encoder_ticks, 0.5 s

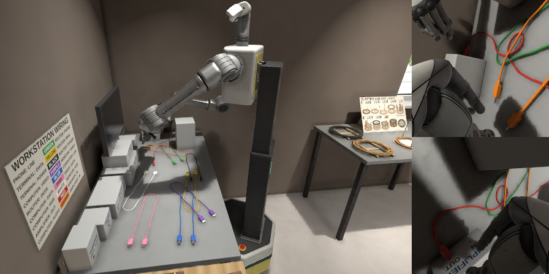R joints 20 18 -28 97 29 -79 -104, 644 -171 116, 71 -16 -68, -41 69 -59, 14, tips 15 29 134, 16 73 136, 7 47 80, -11 43 71. L joints 46 36 -82 84 32 -17 -18, 663 65 71, 55 0 -84, 1 100 1, 14, tips 15 -30 134, 17 -72 135, 7 -47 80, -11 -43 71. Torso joints 879. Base. Camera -208 1281 776, 30 -85 -42, -94 -34 1
2280,2253,1729,3155,2377,1146,865,14,15,29,134,16,73,136,7,47,80,-11,43,71,2567,2459,1111,3003,2408,1856,1848,14,15,-30,134,17,-72,135,7,-47,80,-11,-43,71,879,0,0,2048

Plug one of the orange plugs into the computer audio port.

2280,2253,1729,3156,2377,1146,865,15,15,29,134,16,72,136,7,47,80,-11,44,70,2561,2409,1065,2891,2440,1946,1807,13,15,-29,134,16,-71,135,6,-47,79,-11,-44,71,879,0,0,2048
